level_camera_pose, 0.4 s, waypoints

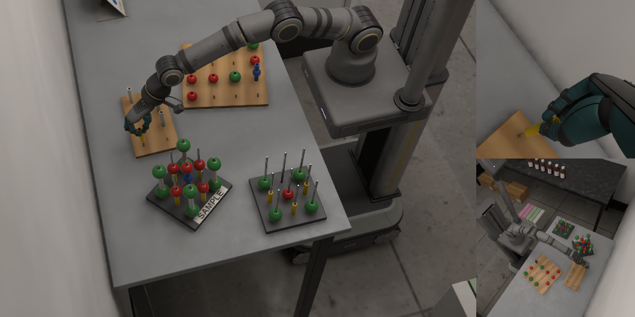R -253 1395 983, 0 100 0, -91 0 -42, 3, tips 13 32 104, 18 46 105, 3 50 105. Base. Camera 1484, 1 84 54, 100 -1 0
R437849496500600500409500458003t500500500i500500500m500500500 B500500500

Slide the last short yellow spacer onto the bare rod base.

R444824493499600499404499472000t501509497i499496498m501495498
